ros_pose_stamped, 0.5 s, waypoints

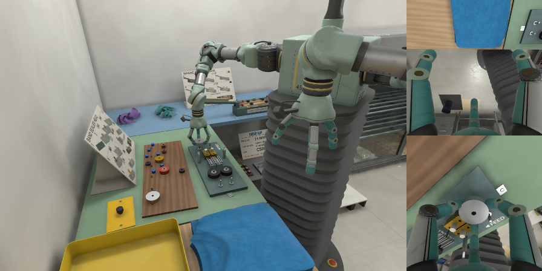R 204 -503 71, -1 0 -100, -98 18 0, 48, tips 0 -32 146, 28 16 146, -27 16 146. L 436 122 360, 0 0 -100, 0 -100 0, 142, tips 0 82 147, 71 -41 147, -71 -41 147. Base. Camera 971 299 674, -63 -63 -46, -69 72 -4
right_pose: {position: {x: 0.2042, y: -0.5028, z: 0.0706}, orientation: {x: 0.639, y: -0.769, z: 0.000, w: 0.004}}
right_gripper: {position: 0.0481}
right_thumb: {thumb_x: 0.0000, thumb_y: -0.0320, thumb_z: 0.1463}
right_index: {index_x: 0.0281, index_y: 0.0160, index_z: 0.1464}
right_middle: {middle_x: -0.0274, middle_y: 0.0160, middle_z: 0.1462}
left_pose: {position: {x: 0.4357, y: 0.1218, z: 0.3601}, orientation: {x: -1.000, y: -0.001, z: 0.001, w: 0.001}}
left_gripper: {position: 0.1421}
left_thumb: {thumb_x: 0.0000, thumb_y: 0.0820, thumb_z: 0.1466}
left_index: {index_x: 0.0711, index_y: -0.0411, index_z: 0.1465}
left_middle: {middle_x: -0.0711, middle_y: -0.0410, middle_z: 0.1465}
base: {forward: 0.0000, left: 0.0000, turn_left: 0.000}

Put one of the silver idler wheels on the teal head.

right_pose: {position: {x: 0.2028, y: -0.5065, z: 0.0646}, orientation: {x: 0.639, y: -0.769, z: 0.000, w: 0.004}}
right_gripper: {position: 0.0331}
right_thumb: {thumb_x: 0.0000, thumb_y: -0.0206, thumb_z: 0.1428}
right_index: {index_x: 0.0134, index_y: 0.0076, index_z: 0.1411}
right_middle: {middle_x: -0.0137, middle_y: 0.0076, middle_z: 0.1407}
left_pose: {position: {x: 0.4356, y: 0.1219, z: 0.3602}, orientation: {x: -1.000, y: -0.001, z: 0.001, w: 0.000}}
